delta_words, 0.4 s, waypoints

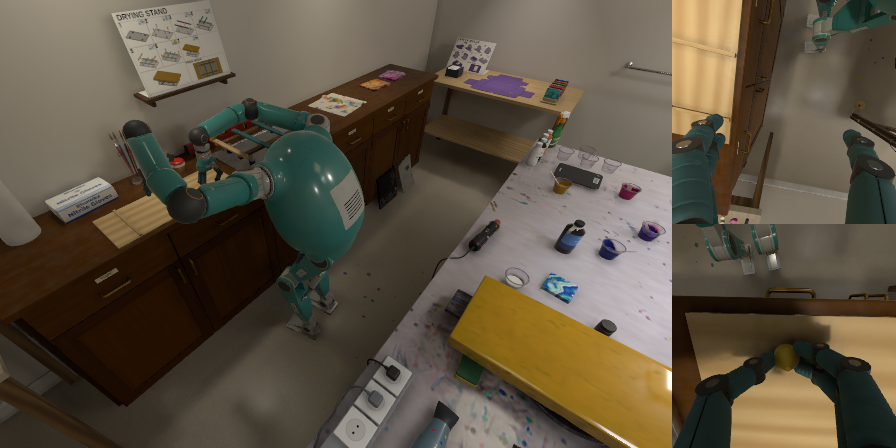R -543 841 1182, 1 100 0, -57 0 -82, 17, tips 0 -17 144, 12 17 145, -12 18 145. L -569 664 862, -1 100 1, 87 1 -48, 126, tips 0 75 145, 12 -74 146, -12 -74 147. Base. Camera 1007, 0 67 74, 100 0 0

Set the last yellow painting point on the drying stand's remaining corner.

R right 3 up 87 away 3 tipaway 0 close 14t500522490i500482493m500482493 L right 0i500500500 B500500500
